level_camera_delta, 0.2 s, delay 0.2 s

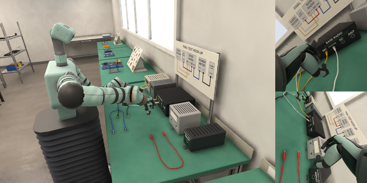R 44 503 833, 33 94 2, 48 -19 86, 15, tips 14 20 90, 14 59 91, 5 36 62. L -29 599 1222, 38 92 -3, -85 34 -39, 15, tips 14 -20 91, 14 -59 92, 5 -36 62. Base. Camera 1553, -3 42 91, 100 7 0

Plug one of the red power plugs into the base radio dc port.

R499498508499500500500t500500500i500501500m500500500 L499501507499500500501t500500500i500500500m500500500 B495477493
